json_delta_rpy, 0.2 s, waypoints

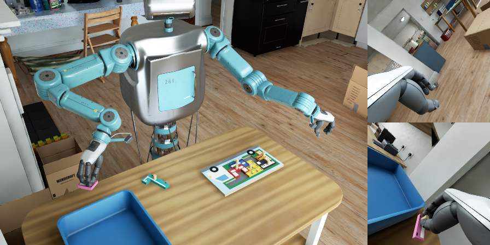R 429 -533 944, 17 -29 -94, 48 -81 33, 6, tips 16 35 124, 21 56 126, 4 55 125. L 634 449 895, -6 22 -97, -33 -92 -19, 25, tips 15 -27 124, 22 -67 125, 4 -67 126. Base. Camera 1288 -710 1706, -71 46 -54, 54 84 0

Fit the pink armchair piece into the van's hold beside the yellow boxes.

{"right": {"position": {"x": 6.9, "y": 50.4, "z": -1.2}, "rotation": {"roll": 0.4, "pitch": 0.1, "yaw": 9.7}, "grip": 0.00, "thumb": {"thumb_x": 0.4, "thumb_y": 4.0, "thumb_z": -1.0}, "index": {"index_x": -0.4, "index_y": -1.8, "index_z": -0.4}, "middle": {"middle_x": 0.2, "middle_y": -2.0, "middle_z": -1.3}}, "left": {"position": {"x": 0.1, "y": 0.1, "z": -0.1}, "rotation": {"roll": 0.1, "pitch": 0.0, "yaw": 0.0}, "thumb": {"thumb_x": -0.2, "thumb_y": 0.3, "thumb_z": -0.1}, "index": {"index_x": 0.0, "index_y": 0.6, "index_z": 0.0}, "middle": {"middle_x": 0.0, "middle_y": 0.5, "middle_z": 0.0}}}
